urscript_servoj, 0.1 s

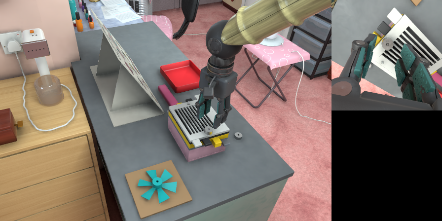R joints 160 -7 5 113 6 -46 92, 658 -135 169, 0 0 -100, 100 2 0, 44. Torso joints 505. Base. Camera 331 394 705, 52 -55 -65, -71 -70 2
servoj([2.7855, -0.1161, 0.0909, 1.9649, 0.1047, -0.8098, 1.6019])
rq_move(154)
set_torso([0.505])
set_base([0.000, 0.000, 0.0000])

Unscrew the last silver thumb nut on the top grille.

servoj([2.7678, -0.1159, 0.0891, 1.9688, 0.1066, -0.7893, 1.5986])
rq_move(168)
set_base([0.000, 0.000, 0.0001])
